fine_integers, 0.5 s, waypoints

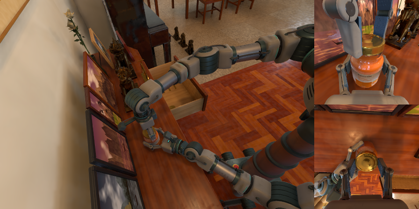R 644 -132 310, -1 0 -100, 32 -95 0, 59. L 654 -137 249, 83 -54 -13, -55 -84 1, 69. Base. Camera 573 193 897, 2 -62 -78, -98 13 -13
64400,-13192,31039,30987,5022,-102,5902,65430,-13696,24909,20301,-5938,17669,6950,0,0,0

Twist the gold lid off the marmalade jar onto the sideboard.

64381,-14333,33262,31177,3841,-101,4961,65386,-13642,24911,20354,-5957,17666,6006,-1,4,2
